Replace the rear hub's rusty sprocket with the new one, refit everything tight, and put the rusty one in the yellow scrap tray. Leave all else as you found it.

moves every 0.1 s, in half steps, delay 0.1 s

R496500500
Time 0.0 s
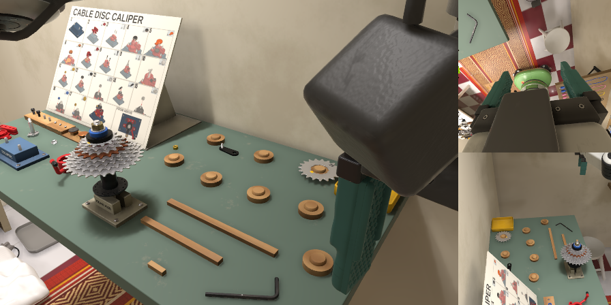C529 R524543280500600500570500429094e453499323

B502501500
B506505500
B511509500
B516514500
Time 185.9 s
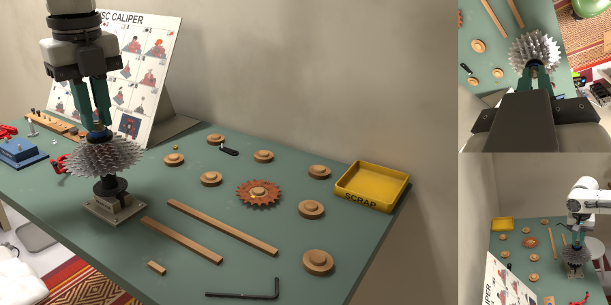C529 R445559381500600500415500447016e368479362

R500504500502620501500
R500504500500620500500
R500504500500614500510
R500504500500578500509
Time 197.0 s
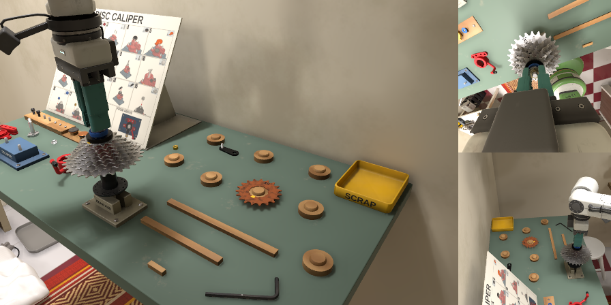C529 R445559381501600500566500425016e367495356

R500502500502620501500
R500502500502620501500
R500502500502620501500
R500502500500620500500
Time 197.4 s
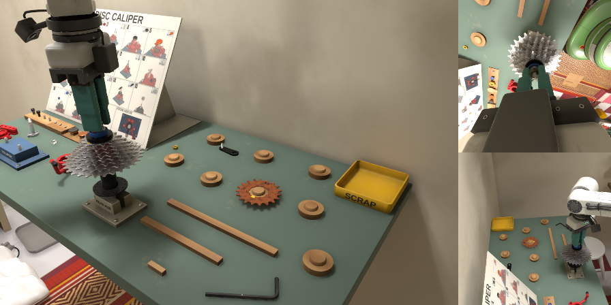C529 R445559381500600500475500403016e367485360

R500502500500622500500e508454518
R500502500502622501500
R500502500502620501500
R500502500500620500500
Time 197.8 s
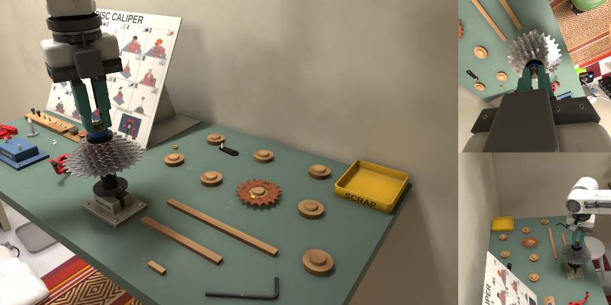C529 R445559381500600500410500457016e369476364

R500502500500620500500
R500502500500614500510
R500502500500578500509
R500502500500530500500e496500498
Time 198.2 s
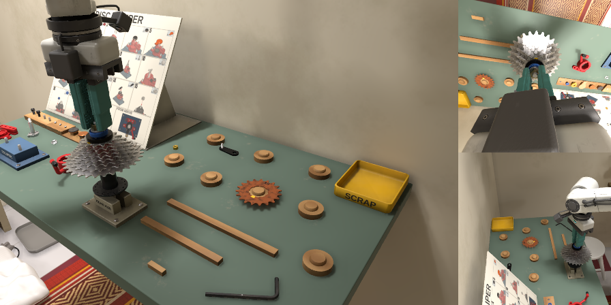C529 R445559381500600500408500539016e370470366

R500502500500464500500
R500502500500410500500
R500502500500384500500
R500502500500380500500
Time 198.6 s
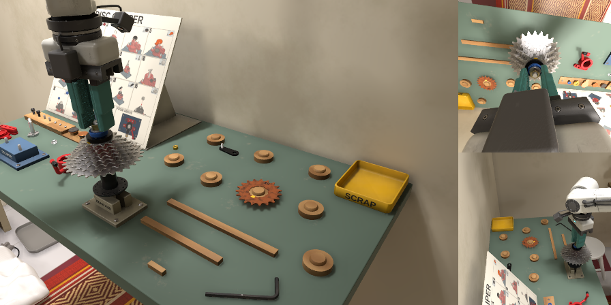C529 R445559381500600500403500524025e369473365

R500502500500380500500
R501502498500380500500
R500504500500378500500
R500502500500378500500
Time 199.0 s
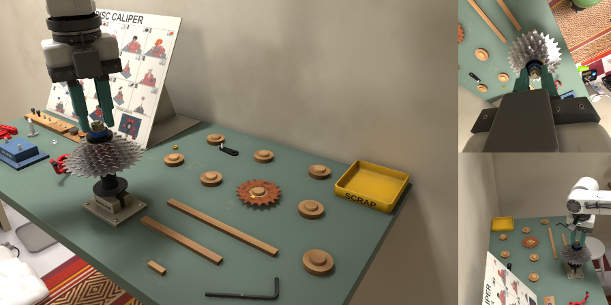C529 R445559381500600500419500442025e367481362

R500502500500380500500
R500502500499380502500
R501502498499380502500
R500502500500380500500
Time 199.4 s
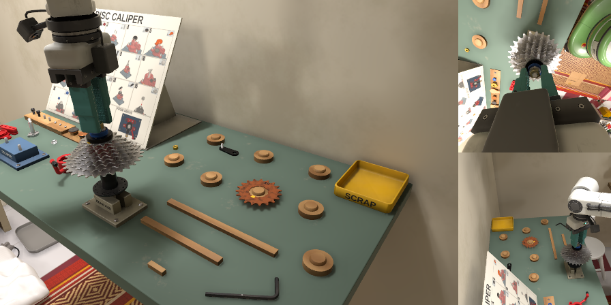C529 R445559381500600500492500400025e367490358

R500502500500380500500
R500502500500378500500e505544478
R501502498500378500500
R498502499500380500500
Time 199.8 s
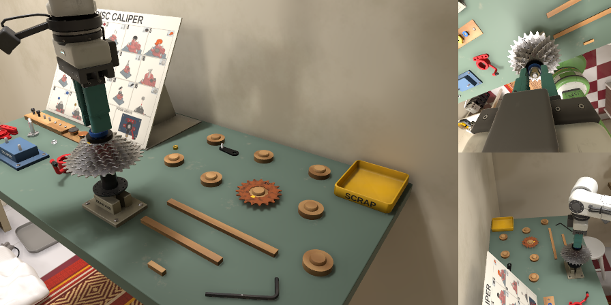C529 R445559381500600500562500422025e367500354

R500504500500380500500
R500502500500380500500e516552478
R501502498500380500500
R500502500500380500500
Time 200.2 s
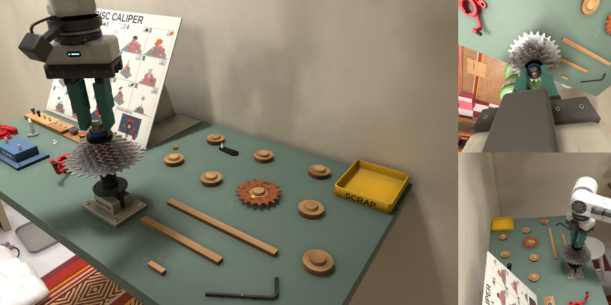C529 R445559381500600500600500508025e370512349

R500502500500380500500e528556475
R500502500500380500500
R500502500500380500500
R500504500500386500475e536552476
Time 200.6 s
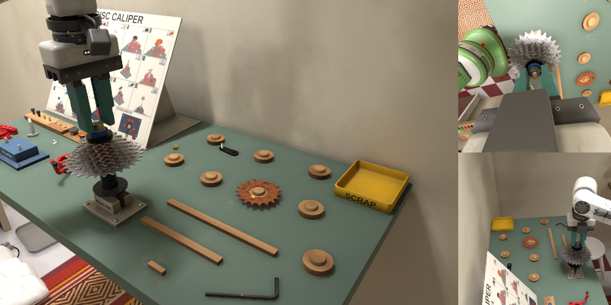C529 R445559381500600500559500581025e375524343

R500504500500422500500e518524488
R500502500500462500500e502500501
hold
hold
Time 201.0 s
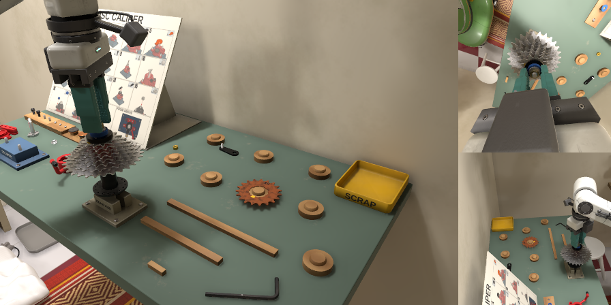C529 R445559381500600500505500600022e380530340

hold
hold
hold
R500502500500544500500
R500502500500590500500e470452526
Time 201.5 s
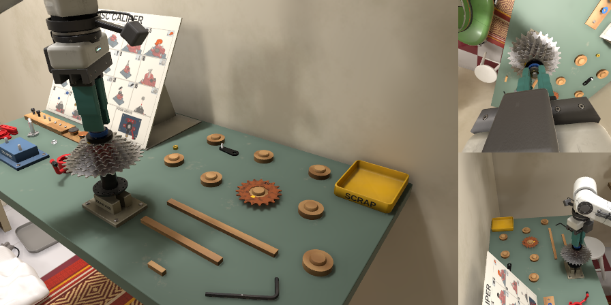C529 R445559381500600500504500600016e380530340

R500502500500610500500
R500502500500612500500
R500502500500612500500e472440530
R500502500502612501500
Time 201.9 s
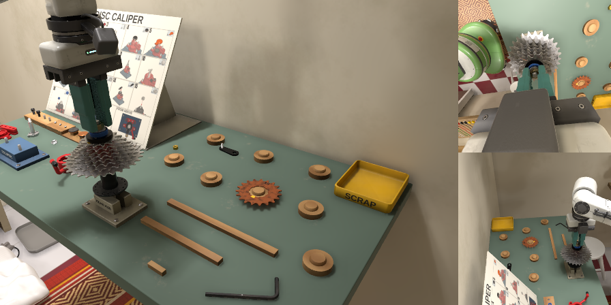C529 R445559381500600500568500573016e373520345

R500502500502612501500
R500502500500612500500e483444525
R500502500500612500500
R500502500500612500500
